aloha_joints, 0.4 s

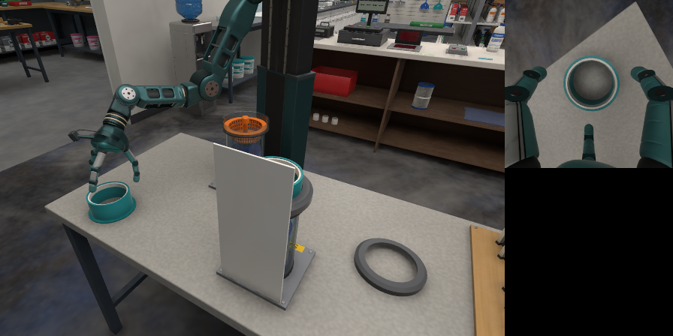R joints 4 25 74 37 -58 118, 638 19 116, 31 1 -95, -67 -70 -23, 141, tips 0 -79 153, 68 39 153, -69 40 153. Torso joints 712. Base. Camera 790 851 620, -55 -64 -54, -76 65 1
[0.077, 0.437, 1.294, 0.651, -1.008, 2.061, 0.96, 0.000, -0.079, 0.153, 0.068, 0.039, 0.153, -0.069, 0.040, 0.153, 0.712, 0.000, 0.000, 0.000]

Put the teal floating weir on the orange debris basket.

[0.071, 0.572, 0.924, 0.685, -0.904, 1.971, 0.95, 0.000, -0.076, 0.153, 0.066, 0.038, 0.153, -0.067, 0.039, 0.153, 0.712, 0.000, 0.000, 0.000]
